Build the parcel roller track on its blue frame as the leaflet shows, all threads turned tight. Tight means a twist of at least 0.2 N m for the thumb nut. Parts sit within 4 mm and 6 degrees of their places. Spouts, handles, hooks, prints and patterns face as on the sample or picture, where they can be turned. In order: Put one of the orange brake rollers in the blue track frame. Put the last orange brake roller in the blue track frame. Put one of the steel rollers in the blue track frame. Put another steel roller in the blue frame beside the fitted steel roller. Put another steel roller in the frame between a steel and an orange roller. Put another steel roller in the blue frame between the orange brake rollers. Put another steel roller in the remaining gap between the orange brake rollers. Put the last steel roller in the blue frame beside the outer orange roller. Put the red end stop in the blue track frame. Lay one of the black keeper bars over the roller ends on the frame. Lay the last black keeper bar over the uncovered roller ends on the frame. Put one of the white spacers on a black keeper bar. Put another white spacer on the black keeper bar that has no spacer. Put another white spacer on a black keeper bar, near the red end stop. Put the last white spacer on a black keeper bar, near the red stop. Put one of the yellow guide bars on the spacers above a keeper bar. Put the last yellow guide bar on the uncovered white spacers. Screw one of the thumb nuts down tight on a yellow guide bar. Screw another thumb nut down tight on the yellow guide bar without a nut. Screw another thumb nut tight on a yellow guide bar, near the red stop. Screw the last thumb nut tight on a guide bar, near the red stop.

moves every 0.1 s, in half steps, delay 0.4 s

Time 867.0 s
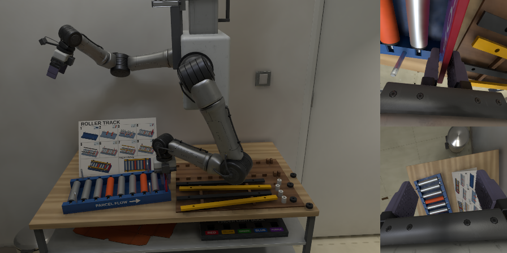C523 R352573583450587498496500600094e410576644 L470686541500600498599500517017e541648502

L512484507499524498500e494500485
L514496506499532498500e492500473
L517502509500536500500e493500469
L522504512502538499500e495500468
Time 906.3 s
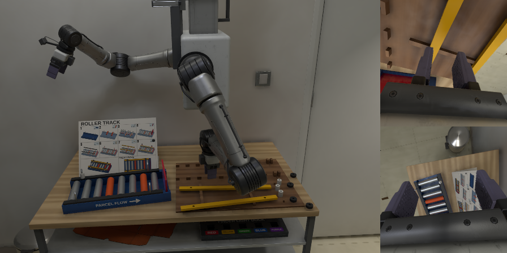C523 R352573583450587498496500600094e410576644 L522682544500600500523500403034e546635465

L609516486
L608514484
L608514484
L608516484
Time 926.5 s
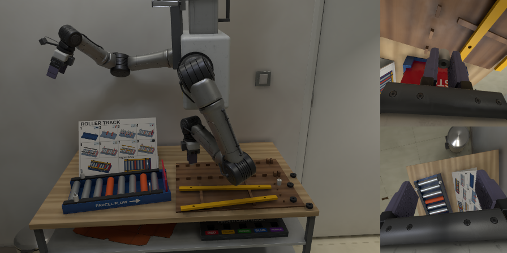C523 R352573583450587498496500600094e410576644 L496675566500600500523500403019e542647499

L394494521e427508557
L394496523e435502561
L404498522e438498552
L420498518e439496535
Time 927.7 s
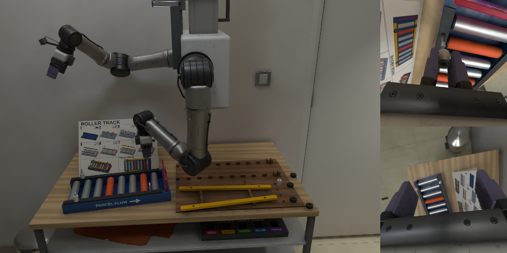C523 R352573583450587498496500600094e410576644 L445672577500600500523500403019e503653526

L499514498
L499530498
L499534498
L500530500
L501526502
L502526499
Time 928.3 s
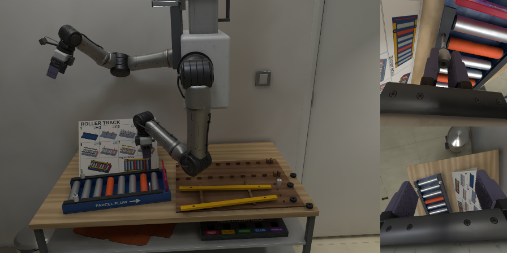C523 R352573583450587498496500600094e410576644 L445674577500600500523500403019e503653526

L500516500
hold
hold
hold
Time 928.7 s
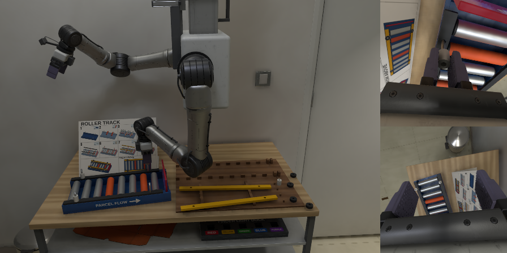C523 R352573583450587498496500600094e410576644 L445681577500600500523500403019e504653524

L500514500
L500530500
L502532499e508502498
L500526500e508502500
L500514500
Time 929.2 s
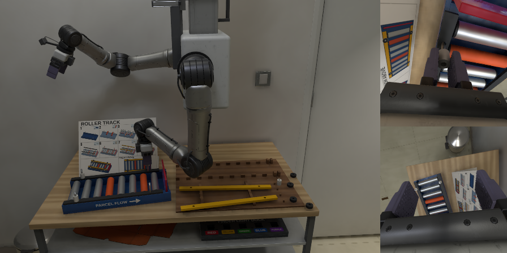C523 R352573583450587498496500600094e410576644 L445682577500600500523500403019e504653524

hold
L500500500
hold
L500500500500502500511
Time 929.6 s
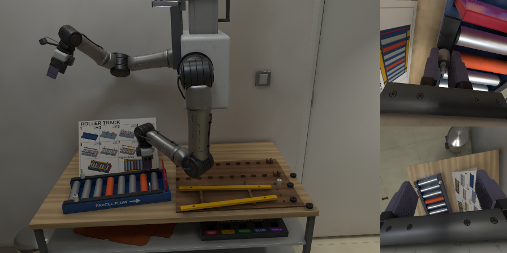C523 R352573583450587498496500600094e410576644 L445688577500600500523500403019e505654523

hold
hold
hold
L500498500
L500482500
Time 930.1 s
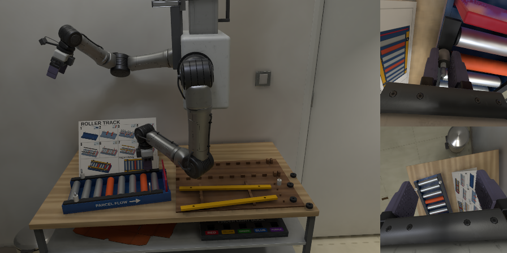C523 R352573583450587498496500600094e410576644 L445689577500600500522500403019e505654523

L500464500
L500444500
L506434500
L524448497e517498508
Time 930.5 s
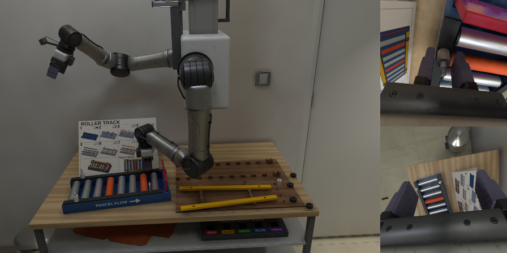C523 R352573583450587498496500600094e410576644 L445689577500600500522500402030e505654523

L546472495
L574492490
L592504487
L602512484e587494462
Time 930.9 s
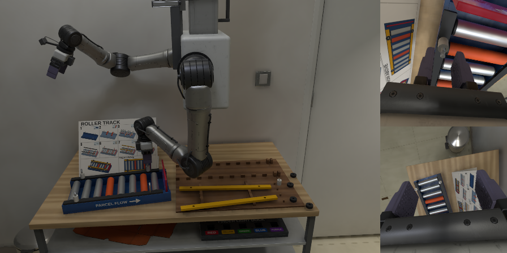C523 R352573583450587498496500600094e410576644 L446678577500600500522500402030e504654524

L604514486e589490461
L605512488e586486458
L602512486500500500504e581482455
L602514486e577476452
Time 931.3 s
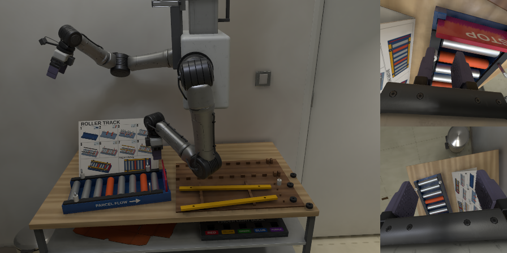C523 R352573583450587498496500600094e410576644 L460674575500600500522500402030e515654520

L604514486e573472451
L604514486e571468452
L604514486
L604514486
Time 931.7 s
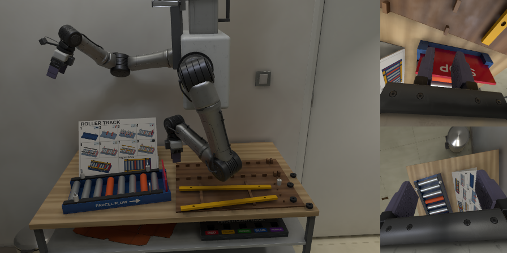C523 R352573583450587498496500600094e410576644 L483677572500600500522500402030e534650511

L602514486
L602514486
L602514486
L604514486e548456465
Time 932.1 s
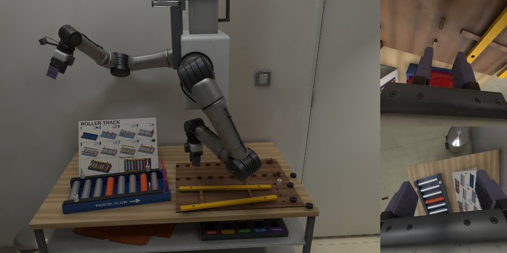C523 R352573583450587498496500600094e410576644 L505680569500600500522500402034e549644501

L604512486
L604512486
L602514486
L602514486
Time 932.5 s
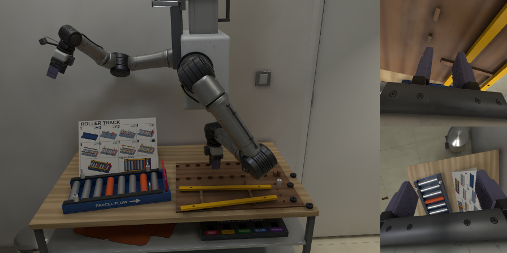C523 R352573583450587498496500600094e410576644 L528683566500600500522500402034e560635491

L604514486
L604514486
L602512486
L602512486
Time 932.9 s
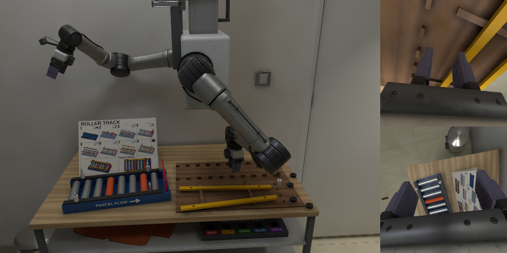C523 R352573583450587498496500600094e410576644 L550686563500600500522500402034e568627484

L602514486
L594512487
L580508489
L552506493
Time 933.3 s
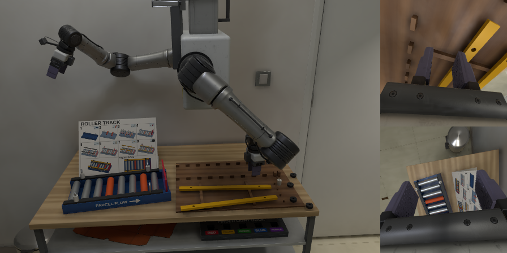C523 R352573583450587498496500600094e410576644 L570689560500600500522500402034e574620481

L530504497
L513502500
L504500501
L500500500
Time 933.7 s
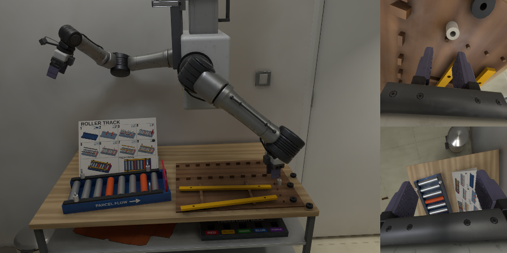C523 R352573583450587498496500600094e410576644 L593692557500600500522500402034e577616483

hold
hold
L504510501
L509520502500498500500
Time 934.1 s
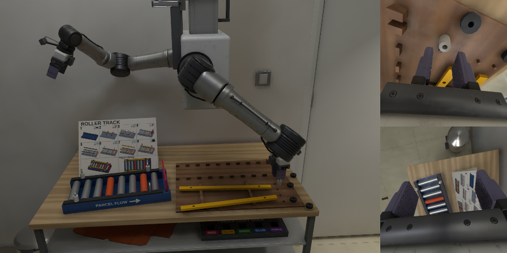C523 R352573583450587498496500600094e410576644 L598692557500600500522500402034e578615483

L509526502
L506528500
L504526501
L502520501
L500510500
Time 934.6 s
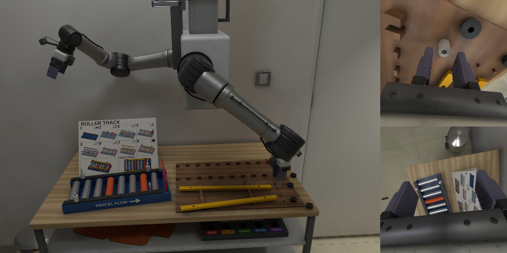C523 R352573583450587498496500600094e410576644 L599695557500600500523500403034e578616485

hold
hold
L500500500500500500482
hold
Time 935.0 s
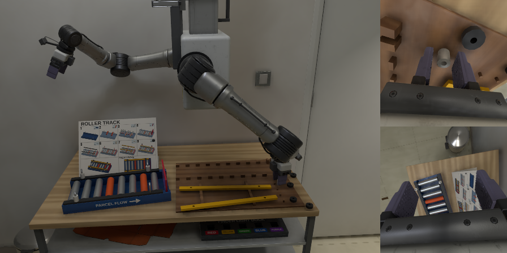C523 R352573583450587498496500600094e410576644 L600700557500600500523500403034e577618487

hold
hold
hold
hold
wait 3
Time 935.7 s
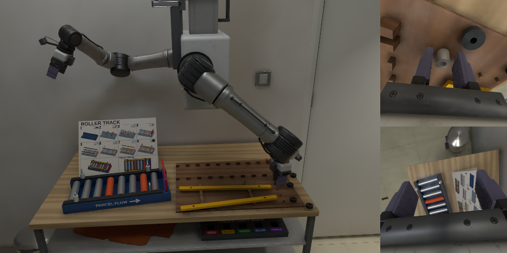C523 R352573583450587498496500600094e410576644 L599700557500600500523500403034e577618487

hold
L500482500
L500462500
L498442499e506484479
L487436498e496494472
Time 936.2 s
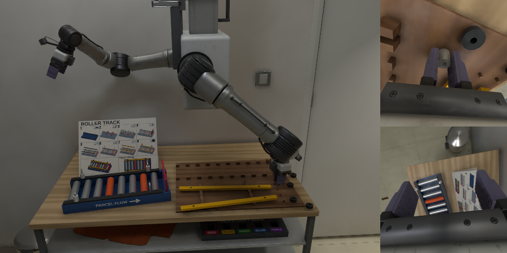C523 R352573583450587498496500600094e410576644 L599700557500600500523500403019e577618487

L462448492e486502469
L436468488
L412484485
L399490482
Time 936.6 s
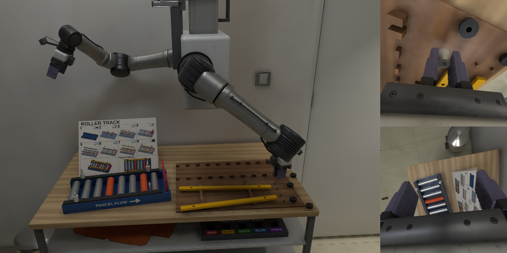C523 R352573583450587498496500600094e410576644 L599691557500600500523500403019e578615484

L392490482
L392490482
L394488481
L394490481
